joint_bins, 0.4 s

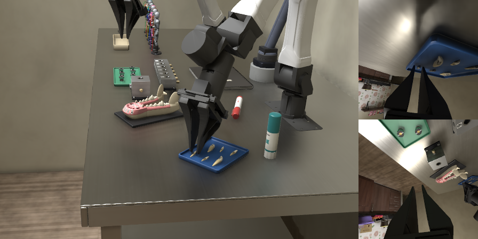R joints 35 33 59 58 73 -26, 452 9 152, 23 52 -82, -91 42 1, 15. L joints -24 0 137 4 104 18, 369 472 17, 46 48 -75, -74 68 -2, 14. Camera 616 1250 425, -24 -89 -39, -97 24 4

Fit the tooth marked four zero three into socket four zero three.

128 128 128 128 128 128 49 128 128 130 123 128 128 31
